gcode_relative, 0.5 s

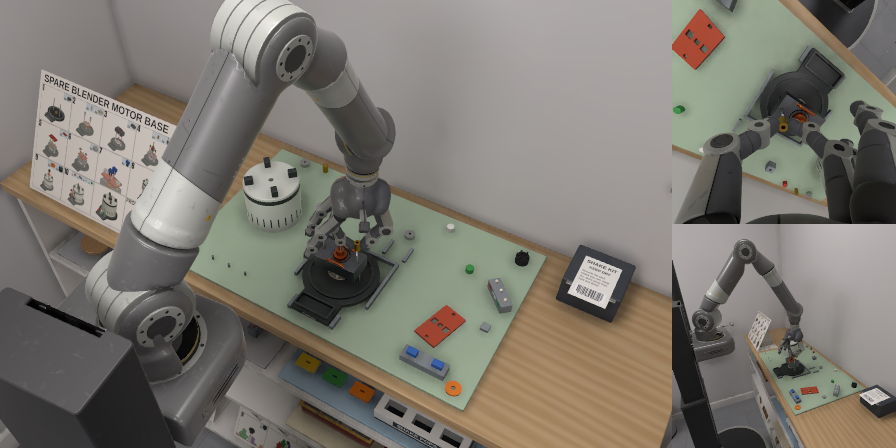R 507 -120 156, -2 5 -100, -43 90 5, 7, tips 0 -18 175, 30 95 176, 0 13 178, -30 94 177. Base. Camera -338 -505 1197, 61 31 -73, 43 -90 -2

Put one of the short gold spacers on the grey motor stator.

G91 G1 X0.1 Y0.1 Z-3.5 A0.0 B0.0 C0.0 S0.0
